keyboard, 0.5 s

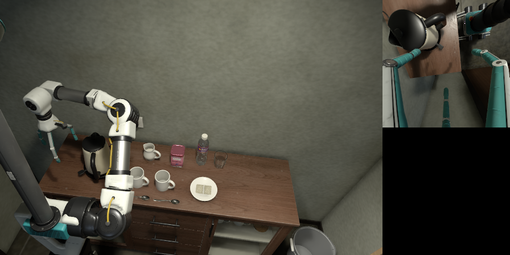R -563 1005 806, 1 100 0, -71 1 -70, 149, tips 0 -81 199, 70 40 200, -70 40 200. Base. Camera 1289, 4 72 70, 100 -6 0

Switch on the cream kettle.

> a18 f104 s15 e3
